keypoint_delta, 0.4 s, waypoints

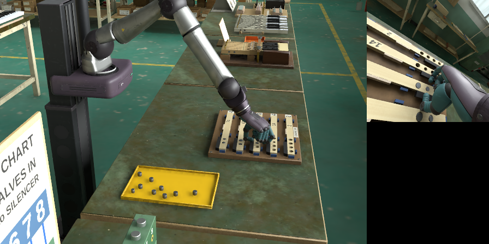R 267 774 1465, 0 100 0, 93 0 -37, 18, tips 17 24 106, 17 69 107, 7 44 67, -10 41 58, -22 40 54. Base. Camera 1621, 0 42 91, 100 0 0

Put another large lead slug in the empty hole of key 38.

R500496498504500499495500502t500501500i500500500m500499506r500499505l501499505 B500500500
